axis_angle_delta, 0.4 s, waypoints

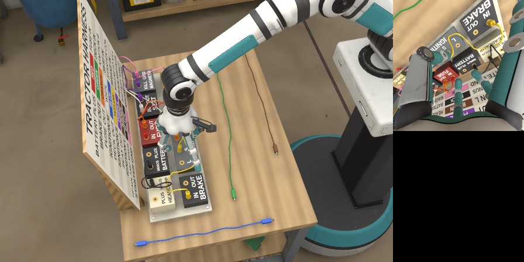R 717 112 172, 9 0 -100, 100 0 9, 60, tips 0 -38 147, 112 -37 129, 22 31 147, -22 31 147, -113 -37 129. Base. Camera 731 747 1171, -6 -55 -84, -98 18 -5

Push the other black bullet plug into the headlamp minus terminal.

position: 1.7 1.4 0.4; rotation: -0.21 -0.94 -0.26 0.1; gripper: 5.2; thumb: 0.0 0.5 0.0; index: 0.0 0.0 0.0; middle: -0.3 -0.5 0.0; ring: 0.3 -0.4 0.0; little: -0.1 0.0 -0.1
base: 0.0 0.0 0.0
